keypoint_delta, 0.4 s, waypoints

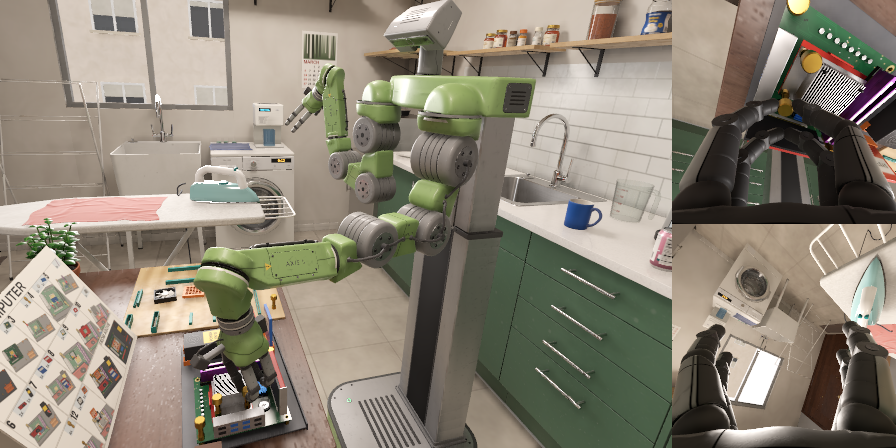R -127 150 1649, -45 62 64, -54 39 -75, 126, tips 18 -74 147, 18 74 147, -18 74 147, -18 -74 147. L -132 541 603, 12 98 15, -69 -3 72, 12, tips 19 15 147, 18 -13 147, -18 -6 144, -18 7 144. Base. Camera 1381, 1 34 94, 100 -4 0

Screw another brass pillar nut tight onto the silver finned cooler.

R500500500t500500500m500500500r500500500 L496501502528501481496500490t500494498i498508498m500501499r500499500 B500500500
